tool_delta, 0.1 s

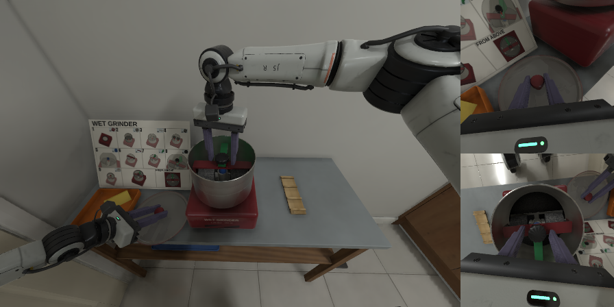R -26 330 352, 0 100 0, -97 0 26, 62. L -266 550 291, 45 63 64, 82 0 -57, 33. Base. Camera 580, 0 66 75, 100 0 0

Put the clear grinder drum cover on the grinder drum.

R500500500500500500500 L500500500500500500487 B500500500
